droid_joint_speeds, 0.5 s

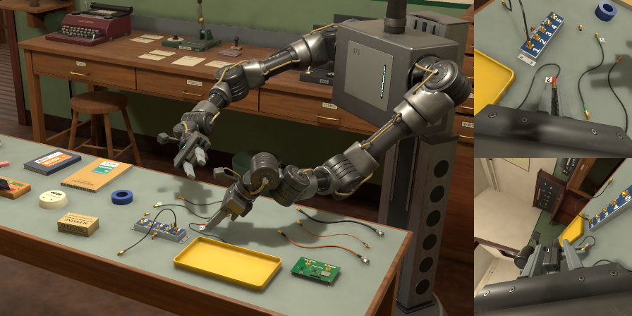R joints 71 16 -93 58 7 32 130, 715 53 134, 27 96 -4, 55 -19 -81, 38. L joints 41 -15 27 78 -41 -85 -13, 717 156 19, 52 -37 -77, -57 -82 0, 7. Torso joints 662. Camera 1331 1505 849, -42 -82 -40, -89 45 2

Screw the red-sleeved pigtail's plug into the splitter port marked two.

[0.00, 0.00, 0.00, 0.00, 0.00, 0.00, 0.00, 0.65, 0.00, 0.00, 0.00, 0.00, 0.00, 0.00, 0.00, 0.96, 0.000]
